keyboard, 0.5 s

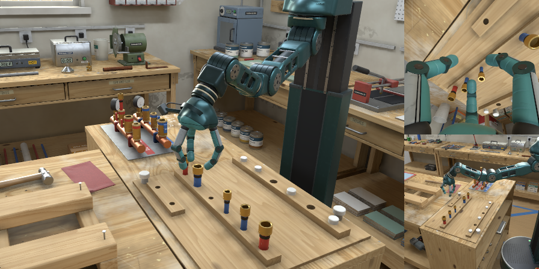R -7 421 876, -6 99 -9, 72 10 68, 53, tips 0 -34 152, 30 18 152, -30 17 152. Base. Camera 594, 1 37 93, 100 -3 0

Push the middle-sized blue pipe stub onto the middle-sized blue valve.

> a1 r1 B 0 0 10.5
